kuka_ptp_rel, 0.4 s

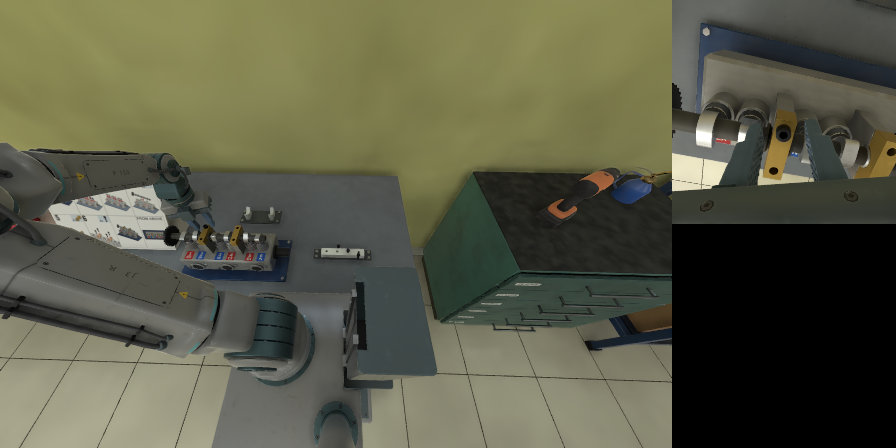R joints -1 38 -63 117 43 53 166, 350 -323 192, -1 0 -100, -95 -30 1, 34. Torso joints 604. Base. Head -89 54. Camera -75 77 765, 1 -58 -81, -100 -2 0

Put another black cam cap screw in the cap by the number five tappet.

PTP_REL {A1 -0.34, A2 -2.70, A3 -3.72, A4 -0.22, A5 -3.26, A6 2.41, A7 -14.80}
